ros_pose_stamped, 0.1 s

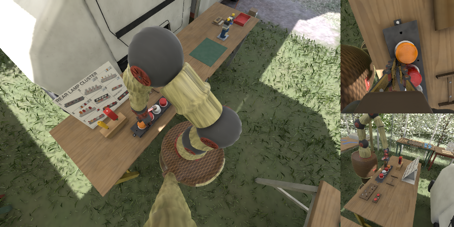R 341 116 55, 0 0 -100, 100 3 0, 8. Base. Camera 21 158 897, 31 -24 -92, -60 -80 0
pose: {position: {x: 0.3408, y: 0.1165, z: 0.0553}, orientation: {x: -0.697, y: -0.717, z: 0.001, w: 0.000}}
gripper: {position: 0.0075}
base: {forward: 0.0000, left: 0.0000, turn_left: 0.000}

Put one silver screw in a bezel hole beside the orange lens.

pose: {position: {x: 0.3411, y: 0.1166, z: 0.0521}, orientation: {x: -0.697, y: -0.717, z: 0.001, w: 0.000}}
gripper: {position: 0.0000}
base: {forward: 0.0000, left: -0.0001, turn_left: 0.000}
